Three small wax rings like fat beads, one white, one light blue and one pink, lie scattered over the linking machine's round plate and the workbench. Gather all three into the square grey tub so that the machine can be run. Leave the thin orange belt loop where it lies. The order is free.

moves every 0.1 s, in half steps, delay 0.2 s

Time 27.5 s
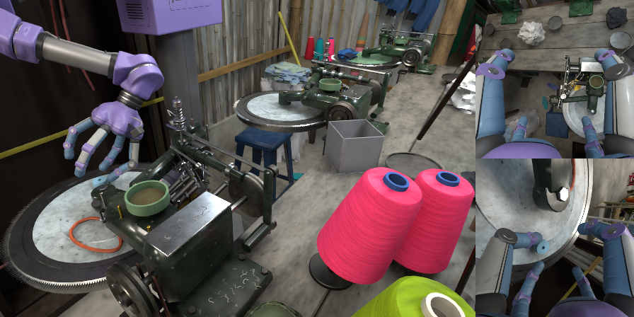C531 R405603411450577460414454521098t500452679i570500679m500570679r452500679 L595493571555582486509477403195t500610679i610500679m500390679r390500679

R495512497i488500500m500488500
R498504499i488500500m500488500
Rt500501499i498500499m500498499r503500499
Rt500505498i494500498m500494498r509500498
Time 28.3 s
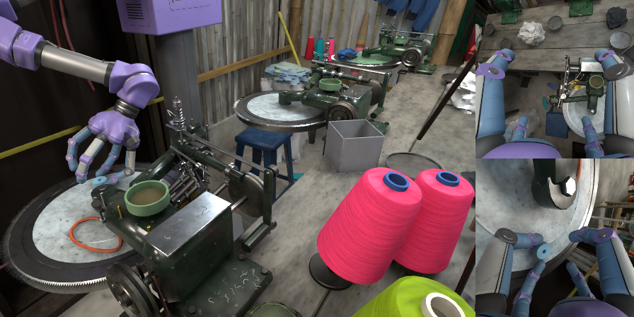C531 R403607411450577460413455521074t500455679i549500679m500549679r456500679 L595493571555582486509477403195t500610679i610500679m500390679r390500679

R500504500t500506500i487500500m500487500r506500500
Rt500502500i497500500m500497500r502500500
R500504500t500505497i493500496m500493496r510499496
R500504500t500512494i486500492m500486492r519499491
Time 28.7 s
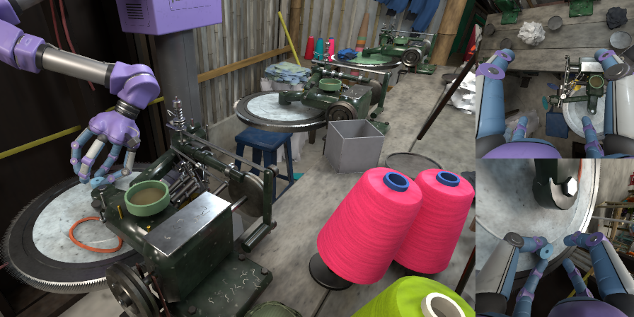C531 R403607411450577460413455521051t500466679i536500679m500536679r465501679 L595493571555582486509477403195t500610679i610500679m500390679r390500679

R500504500t500515492i481500490m500481490r523498488
Rt500515493i484500492m500484492
Rt500515493i490500495m500489495r519490491
Rt500505499i495500499m500495499r507500498
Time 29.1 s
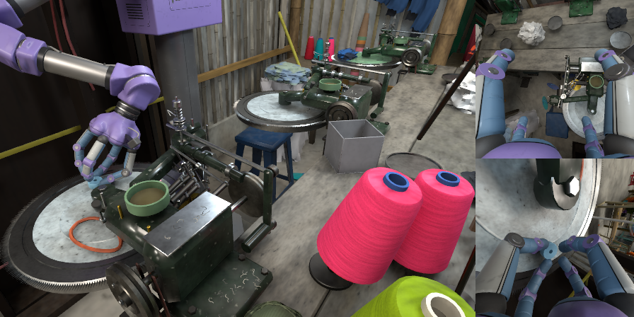C531 R403608411450577460413455521020t500479672i519500670m500519670r484500670 L595493571555582486509477403195t500610679i610500679m500390679r390500679

Rt500486508i515500510m500515510r481501511
Rt500485508m500517511
Rt500488506i514500508
hold
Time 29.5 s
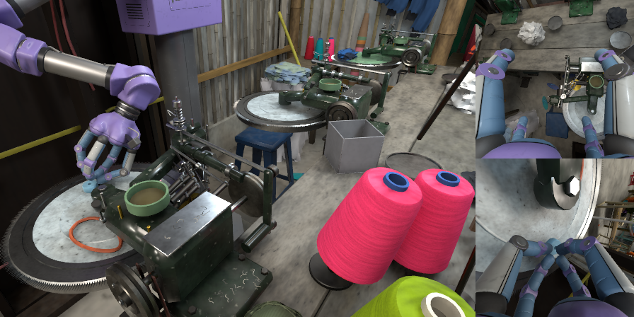C531 R403608411450577460413455521026t500476675i522500674m500522674r481500674 L595493571555582486509477403195t500610679i610500679m500390679r390500679

hold
R498498499t500488500i513500500m500513500r487500500
R497494497499500502500t500483500i517500500m500517500r483500500
R495494496499502502500
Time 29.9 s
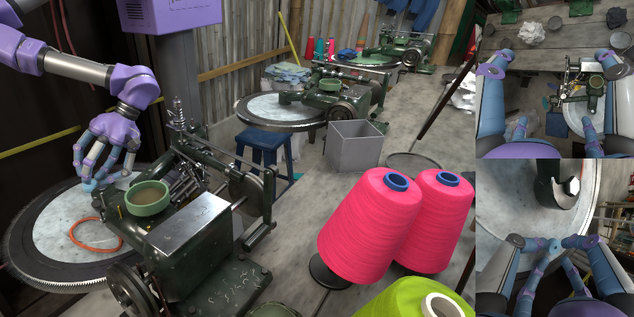C531 R403608411450577460413455521047t500466679i533500678m500533679r467500679 L595493571555582486509477403195t500610679i610500679m500390679r390500679

R494494495497504503500
R491496491t500496500
R489496490497504505500t500498500
R490498489497504505500t500499500
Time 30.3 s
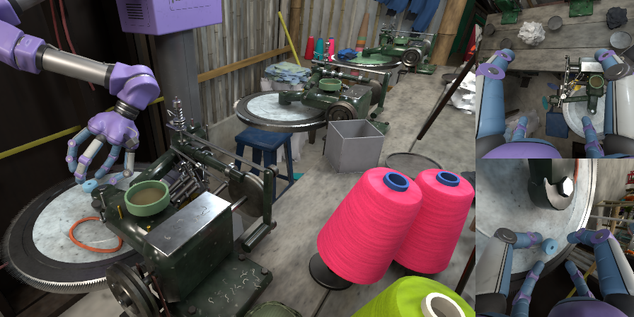C531 R402607410448575459414454523075t500452679i547500678m500547679r453500679 L595493571555582486509477403195t500610679i610500679m500390679r390500679

R489500490496504505500
R489500490496502505500t500501500
R491500491496504505500
R493502492
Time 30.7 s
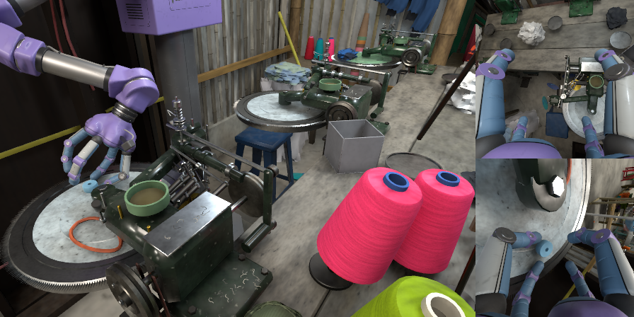C531 R400606407444572459417451526077t500451679i548500678m500548679r452500679 L595493571555582486509477403195t500610679i610500679m500390679r390500679

R494502495499502502500
R495502496499500502500
R498500499
hold
